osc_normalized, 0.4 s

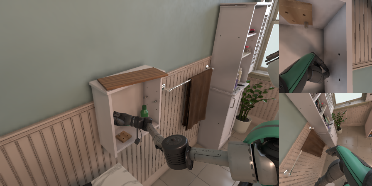R 245 -485 429, 74 36 -57, 12 -90 -42, 96, tips 15 -12 123, 21 106 124, 4 106 125, -13 107 122, -28 104 102. L 729 302 178, 40 73 56, -82 1 57, 0, tips 15 -40 124, 17 -51 124, 6 -44 73, -10 -40 65, -21 -39 58. Camera 46 685 704, 66 -60 -45, -68 -73 -2

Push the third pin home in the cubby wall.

[0.007, 0.007, 0.001, 0.000, 0.000, 0.000, -1.00, 0.000, 0.000, 0.000, 0.000, 0.000, 0.000, 0.000, 0.000, 0.000, 0.000, 0.000, 0.000, 0.000, 0.000, 0.000, 0.001, -0.089, 0.005, 0.000, 0.000, 0.000, 1.00, -0.004, 0.046, 0.016, -0.006, -0.057, 0.018, 0.000, 0.000, 0.015, 0.000, 0.000, 0.018, -0.001, 0.000, 0.019]
